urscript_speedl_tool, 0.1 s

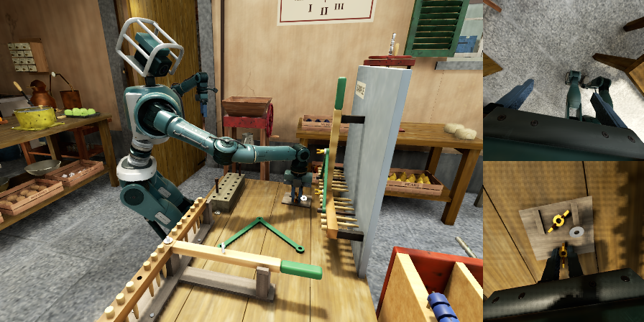R 230 545 932, 0 100 0, 96 0 -29, 15. L -234 293 1541, 0 100 0, 28 0 -96, 110. Base. Camera 571, 0 37 93, 100 1 0

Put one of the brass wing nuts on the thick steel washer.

speedl(in_tool([0.000, 0.000, -0.189, 0.00, 0.00, -0.22]), a=5) # right
rq_move(255) # right
speedl(in_tool([0.000, 0.000, 0.000, 0.00, 0.00, 0.00]), a=5) # left
rq_move(0) # left
set_base([0.000, 0.000, 0.00])
